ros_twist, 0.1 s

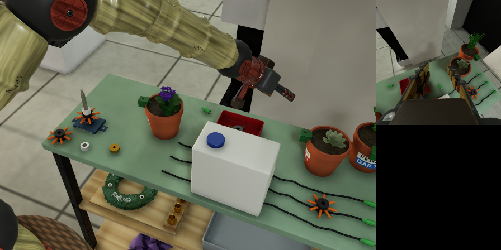R 740 -299 274, 67 -28 -69, -30 -95 10, 52. Base. Camera -65 -453 914, 62 34 -70, 49 -87 1

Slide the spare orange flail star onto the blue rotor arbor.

twist: {linear: {x: -0.093, y: -0.218, z: -0.002}, angular: {x: -0.20, y: 0.09, z: -0.13}}
gripper: {position: 0.052}
cmd_vel: {linear: {x: 0.000, y: 0.000}, angular: {z: 0.00}}
